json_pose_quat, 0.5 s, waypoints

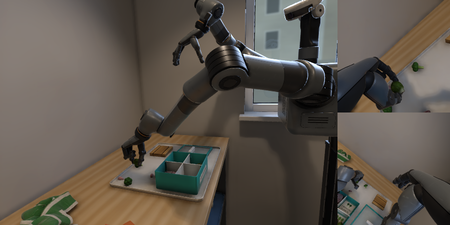R 504 51 477, 0 0 -100, 100 0 0, 96, tips 17 -13 122, 29 106 123, 6 107 125, -18 107 121. L 705 231 71, 1 0 -100, -99 11 -1, 12, tips 16 -26 123, 25 -64 125, 6 -44 68, -13 -41 60. Base. Camera 271 928 427, 35 -92 -19, -94 -35 -6
{"right": {"position": [0.504, 0.051, 0.477], "rotation": [0.000, -0.707, -0.707, 0.001], "gripper": 0.096, "thumb": [0.017, -0.013, 0.122], "index": [0.029, 0.106, 0.123], "middle": [0.006, 0.107, 0.125], "ring": [-0.018, 0.107, 0.121]}, "left": {"position": [0.705, 0.231, 0.071], "rotation": [0.004, -0.666, 0.746, -0.004], "gripper": 0.012, "thumb": [0.016, -0.026, 0.123], "index": [0.025, -0.064, 0.125], "middle": [0.006, -0.044, 0.068], "ring": [-0.013, -0.041, 0.060]}, "base": [0.000, 0.000, 0.000]}

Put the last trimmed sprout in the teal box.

{"right": {"rotation": [0.000, -0.707, -0.707, 0.000]}, "left": {"position": [0.604, 0.197, 0.110], "rotation": [0.047, -0.524, 0.851, -0.009], "gripper": 0.000, "thumb": [0.017, -0.035, 0.121], "index": [0.024, -0.056, 0.123], "middle": [0.006, -0.044, 0.064], "ring": [-0.013, -0.042, 0.057]}}
